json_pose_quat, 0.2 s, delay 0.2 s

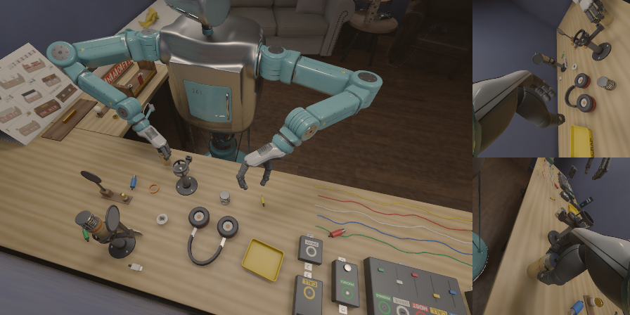R 349 -144 68, 0 0 -100, 44 90 0, 36, tips 15 18 125, 21 70 126, 4 70 125. L 487 268 231, 39 2 -92, -44 88 -17, 42, tips 15 -18 125, 21 -75 126, 4 -76 125. Base. Camera 834 302 823, -58 -15 -80, -26 97 0
{"right": {"position": [0.349, -0.144, 0.068], "rotation": [0.002, -0.226, -0.974, -0.001], "gripper": 0.036, "thumb": [0.015, 0.018, 0.125], "index": [0.021, 0.070, 0.126], "middle": [0.004, 0.070, 0.125]}, "left": {"position": [0.487, 0.268, 0.231], "rotation": [0.198, -0.240, 0.950, -0.037], "gripper": 0.042, "thumb": [0.015, -0.018, 0.125], "index": [0.021, -0.075, 0.126], "middle": [0.004, -0.076, 0.125]}, "base": [0.000, 0.000, 0.000]}

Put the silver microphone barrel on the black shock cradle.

{"right": {"gripper": 0.019, "thumb": [0.016, 0.032, 0.122], "index": [0.021, 0.063, 0.124], "middle": [0.004, 0.067, 0.124]}, "left": {"middle": [0.005, -0.076, 0.125]}}
